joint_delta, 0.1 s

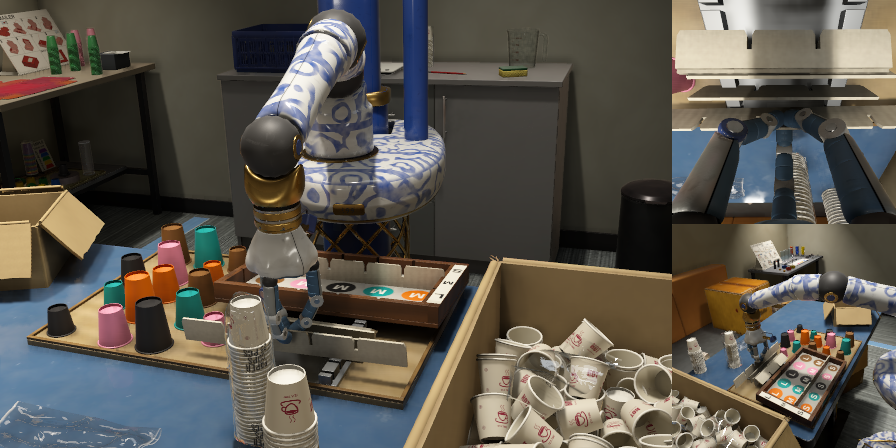R joints -11 68 -27 47 27 71 -57, 685 15 68, -4 1 -100, 68 73 -2, 1, tips 0 -7 146, 6 3 146, -9 6 147. Torso joints 501. Base. Camera 1575 227 546, -93 -15 -34, -14 99 -4

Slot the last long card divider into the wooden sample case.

R467418493617489457485499t500509496i490494493m513492493 B500500500
